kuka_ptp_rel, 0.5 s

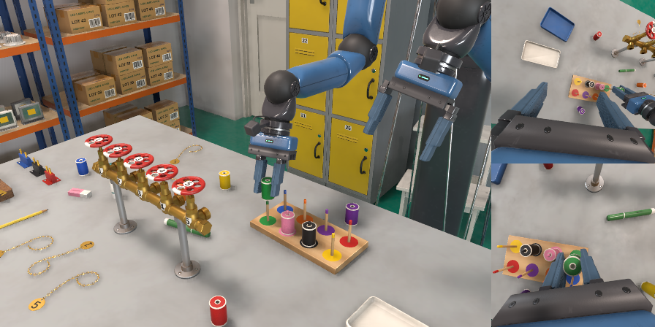R joints 9 4 91 6 -72 164, 545 -267 105, 39 4 -92, 11 -99 0, 29. L joints -22 18 106 5 -99 -164, 559 2 288, 35 -24 -90, -17 -97 19, 94. Torso joints 816. Base. Camera 1250 163 606, -73 -50 -47, -55 84 -4

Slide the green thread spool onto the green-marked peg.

R: PTP_REL {A1 0.31, A2 0.23, A3 -1.03, A4 0.19, A5 0.73, A6 -0.13}
R: GRIP(20.2)
L: PTP_REL {A1 -0.02, A2 0.11, A3 -0.22, A4 -0.02, A5 0.07, A6 0.01}
